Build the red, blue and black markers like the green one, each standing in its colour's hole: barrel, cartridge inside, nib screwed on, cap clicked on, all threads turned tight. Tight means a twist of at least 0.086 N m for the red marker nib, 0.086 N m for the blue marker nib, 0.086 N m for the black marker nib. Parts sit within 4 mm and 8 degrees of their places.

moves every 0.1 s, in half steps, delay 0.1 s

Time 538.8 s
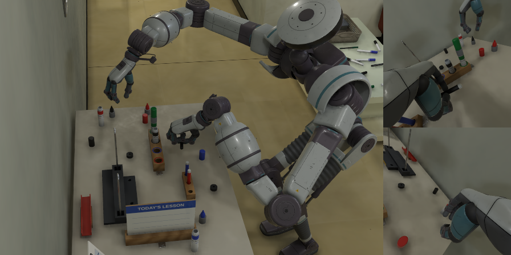C538 R443812701500600500419500442029t522533653i534582655m509583654e521767817 L505827643494598517600504508000t524457633i527430635m509444581e598839565

R582460448501490498500t500501500i500499500 L502488505535490511500
R581462450501490498500t500503500i500499500m500499500 L502488505533488510500
R582462448501492498500i500498500 L501486507533488510500
R582460448501492498500t500504499m500498499e488478484 L500486509533488510500
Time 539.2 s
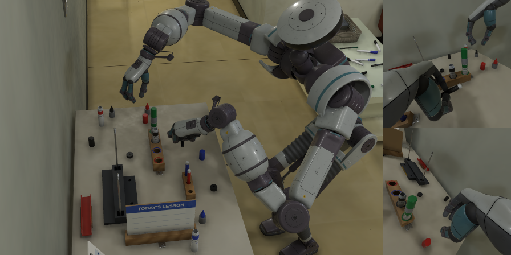C538 R463802689499600500423500436024t522536653i534580654m509582654e519765815 L505823646484589543598509519000t524457633i527430635m509444581e607848568

R582460446501490498500t500498501i500502501m500500501 L502488510533490510500
R582460447501490498500m500501501 L502486510533490510500
R580464448501492498500i500502500 L501488512533488510500
R579462449498492499500t500499500e481476470 L500488511533488510500
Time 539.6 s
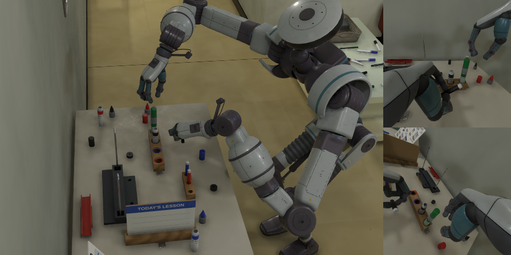C538 R479794679499600501427500432027t522534653i534582655m509582655e515760810 L505820649475577559595509528000t524457633i527430635m509444581e615857574

R582462448498492499500e480468465 L501488512533488510500
R582460448501492498500e474470454 L503486512533488510500
R579460449501492498500e473474451 L503486512533488510500
R575466454501492498500e476476455 L501490512533488510500
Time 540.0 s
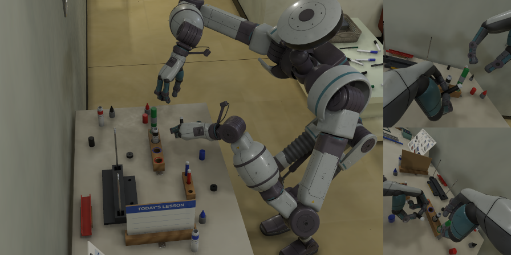C538 R498785666500600500432500427028t522534653i534582654m509582655e510754801 L505816653463555575591507540000t524457633i527430635m509444581e622867583

R557480464500494500500e483478464 L501490513535488511500
R537496475500496500500 L501488513535488511500
R518500488 L501490513533490510500
L501488513532490512500
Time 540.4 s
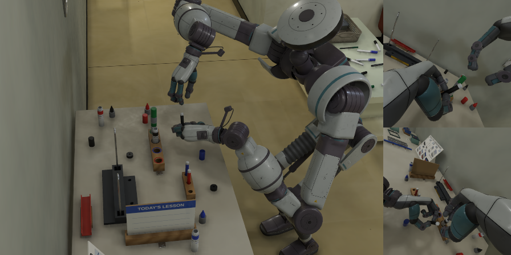C538 R505783662499600500433500425028t522534653i534582654m509582655e507751795 L505812656453532582587503549000t524457633i527430635m509444581e630877597

L503492514533488510500e539536580
L501492513533488510500e538534582
L501494513533488510500e538526569
L501498512531488509500e538520552
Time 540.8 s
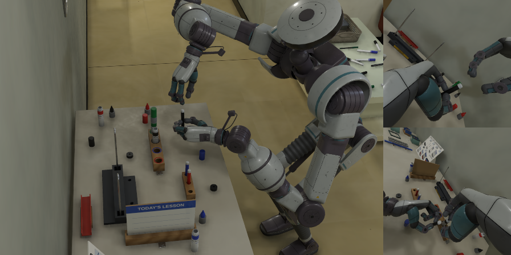C538 R505783662500600500433500425028t522534653i534582654m509582655e508751795 L505809658444508583583496556000t524457633i527430635m509444581e638884613

L501500513525490509500e531514538
L501500513517494505500e519510530
L500500509510498502500e510506517
Le504502506
